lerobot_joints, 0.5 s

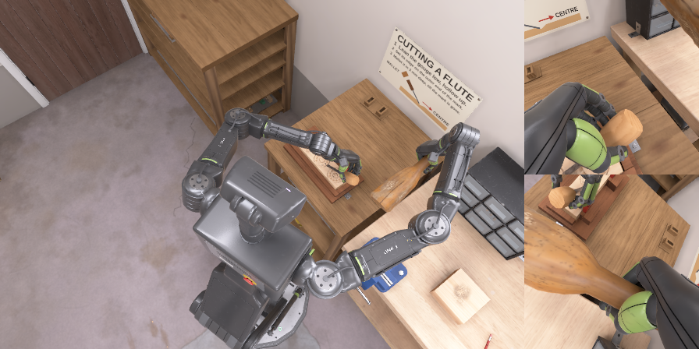R joints 97 33 -86 46 100 -94 -56, 590 -310 1098, -17 -38 -91, 29 86 -42, 0, tips 14 47 120, 21 45 124, 4 42 123, -12 47 122, -27 47 108. L joints 74 19 -83 96 60 -55 66, 474 -103 983, -24 -37 -90, -91 41 7, 32, tips 14 -20 125, 21 -68 125, 4 -67 126, -13 -63 122, -27 -63 109. Torso joints 479. Base. Camera -173 -203 2278, 33 26 -91, 59 -81 -2
{"right_j1.pos": 96.9, "right_j2.pos": 33.0, "right_j3.pos": -85.6, "right_j4.pos": 46.2, "right_j5.pos": 99.9, "right_j6.pos": -94.4, "right_j7.pos": -55.8, "right_grip.pos": 0, "right_thumb_x.pos": 14.2, "right_thumb_y.pos": 47.4, "right_thumb_z.pos": 119.9, "right_index_x.pos": 21.3, "right_index_y.pos": 45.4, "right_index_z.pos": 123.7, "right_middle_x.pos": 4.2, "right_middle_y.pos": 41.8, "right_middle_z.pos": 122.6, "right_ring_x.pos": -12.2, "right_ring_y.pos": 47.0, "right_ring_z.pos": 121.9, "right_little_x.pos": -26.7, "right_little_y.pos": 46.6, "right_little_z.pos": 107.9, "left_j1.pos": 73.8, "left_j2.pos": 19.3, "left_j3.pos": -83.5, "left_j4.pos": 96.2, "left_j5.pos": 59.5, "left_j6.pos": -54.6, "left_j7.pos": 65.8, "left_grip.pos": 33, "left_thumb_x.pos": 14.3, "left_thumb_y.pos": -20.1, "left_thumb_z.pos": 124.6, "left_index_x.pos": 21.1, "left_index_y.pos": -67.7, "left_index_z.pos": 125.0, "left_middle_x.pos": 3.8, "left_middle_y.pos": -66.8, "left_middle_z.pos": 125.9, "left_ring_x.pos": -12.5, "left_ring_y.pos": -62.7, "left_ring_z.pos": 121.8, "left_little_x.pos": -27.1, "left_little_y.pos": -63.1, "left_little_z.pos": 109.4, "t1.pos": 478.9, "forward.pos": 0.0, "left.pos": 0.0, "turn_left.pos": 0.0}

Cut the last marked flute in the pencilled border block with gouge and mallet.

{"right_j1.pos": 97.0, "right_j2.pos": 32.1, "right_j3.pos": -85.5, "right_j4.pos": 44.3, "right_j5.pos": 100.4, "right_j6.pos": -95.7, "right_j7.pos": -56.5, "right_grip.pos": 0, "right_thumb_x.pos": 26.9, "right_thumb_y.pos": 81.6, "right_thumb_z.pos": 96.3, "right_index_x.pos": 16.5, "right_index_y.pos": 13.5, "right_index_z.pos": 101.2, "right_middle_x.pos": 5.9, "right_middle_y.pos": 33.0, "right_middle_z.pos": 116.8, "right_ring_x.pos": -12.2, "right_ring_y.pos": 47.0, "right_ring_z.pos": 121.9, "right_little_x.pos": -26.5, "right_little_y.pos": 47.0, "right_little_z.pos": 108.2, "left_j1.pos": 73.8, "left_j2.pos": 19.7, "left_j3.pos": -83.4, "left_j4.pos": 96.3, "left_j5.pos": 59.8, "left_j6.pos": -54.5, "left_j7.pos": 65.4, "left_grip.pos": 18, "left_thumb_x.pos": 17.2, "left_thumb_y.pos": -59.1, "left_thumb_z.pos": 110.7, "left_index_x.pos": 20.3, "left_index_y.pos": -45.0, "left_index_z.pos": 116.2, "left_middle_x.pos": 3.8, "left_middle_y.pos": -59.1, "left_middle_z.pos": 122.8, "left_ring_x.pos": -12.0, "left_ring_y.pos": -57.2, "left_ring_z.pos": 119.9, "left_little_x.pos": -27.1, "left_little_y.pos": -63.1, "left_little_z.pos": 109.4, "t1.pos": 479.1, "forward.pos": 0.1, "left.pos": 0.1, "turn_left.pos": 0.0}
